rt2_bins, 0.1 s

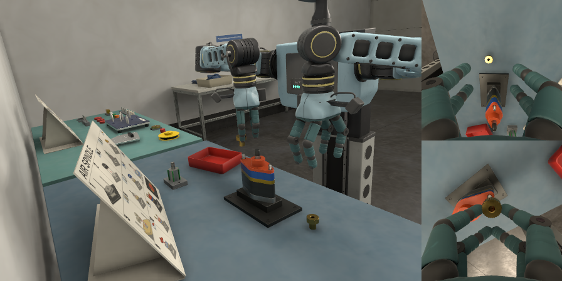R 455 28 1050, 0 0 -100, -66 -75 0, 22, tips 18 -19 130, 19 19 131, -19 6 127, -19 -7 127. L 494 267 1056, 0 0 -100, 99 -13 0, 59, tips 18 38 131, 19 -38 131, -19 -38 131, -19 38 131. Base. Camera 1025 597 1297, -58 -76 -30, -77 63 -11

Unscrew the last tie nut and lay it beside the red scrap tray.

0 124 115 128 129 128 118 239 128 128 128 128 128 128 128 128 128 128 128 128 128 128 128 128 128 128 120 128 128 128 128 128 128 128 128 128 128 128 128 128 128 128
